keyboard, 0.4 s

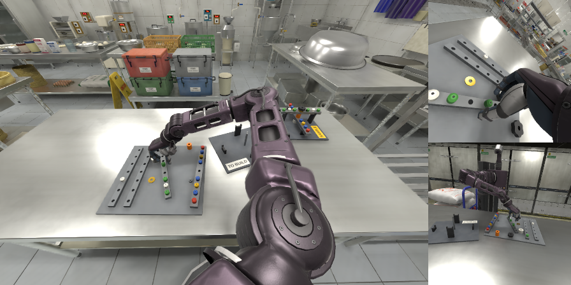R -220 463 379, -4 100 0, -99 -4 11, 37, tips 24 0 105, 18 50 103, 4 50 102, -8 32 50, -18 32 46. Base. Head -52 44. Camera 536, 0 70 72, 100 0 0

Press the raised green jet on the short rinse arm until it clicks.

> x6 thumb 10 -3 -2 index -1 -11 -6 middle 0 -10 -7
